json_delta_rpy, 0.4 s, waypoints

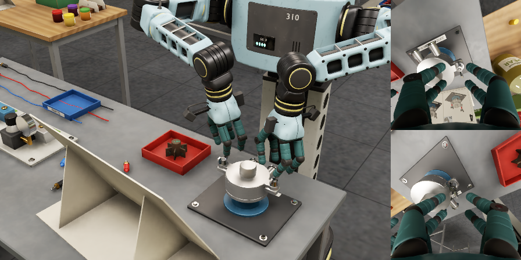R 462 16 150, -14 13 -98, -65 -76 -1, 35, tips 18 -26 131, 19 26 131, -19 26 131, -19 -26 131. L 488 146 149, 9 -7 -99, 53 85 -1, 35, tips 19 26 131, 19 -26 131, -19 -26 131, -19 26 131. Base. Camera 1302 406 756, -74 -42 -52, -49 87 -1

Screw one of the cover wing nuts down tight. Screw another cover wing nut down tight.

{"right": {"position": {"x": 16.0, "y": -5.8, "z": -2.2}, "rotation": {"roll": -7.4, "pitch": -7.6, "yaw": 37.9}, "thumb": {"thumb_x": 0.0, "thumb_y": -0.1, "thumb_z": 0.0}, "index": {"index_x": 0.0, "index_y": -0.1, "index_z": 0.1}, "middle": {"middle_x": 0.0, "middle_y": -0.5, "middle_z": 0.2}, "ring": {"ring_x": 0.0, "ring_y": 0.2, "ring_z": 0.0}}, "left": {"position": {"x": 11.7, "y": 2.0, "z": -2.8}, "rotation": {"roll": 4.2, "pitch": 5.2, "yaw": 23.9}, "grip": 0.31, "thumb": {"thumb_x": 0.1, "thumb_y": 0.2, "thumb_z": -0.3}, "index": {"index_x": 0.0, "index_y": -0.1, "index_z": -0.1}, "middle": {"middle_x": 0.0, "middle_y": 0.6, "middle_z": -0.2}, "ring": {"ring_x": 0.0, "ring_y": -0.5, "ring_z": -0.2}}, "base": {"forward": 0.0, "left": -0.1, "turn_left": 0.0}}
